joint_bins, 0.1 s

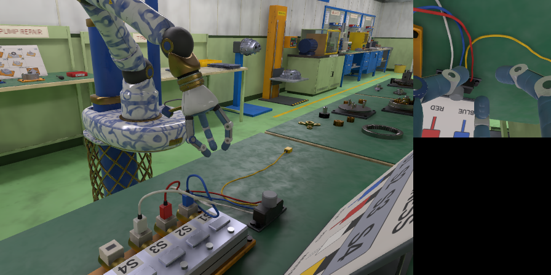R joints -112 -40 -114 110 -38 38 -71, 549 -92 122, 33 17 -93, 5 98 19, 33, tips 0 -25 147, 22 12 147, -21 12 146. Torso joints 537. Base. Camera 997 -547 376, -68 65 -34, 69 73 1

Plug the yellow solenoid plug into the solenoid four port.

118 127 126 126 133 133 141 60 128 128 128 128 128 128 128 128 128 128 128 128 128
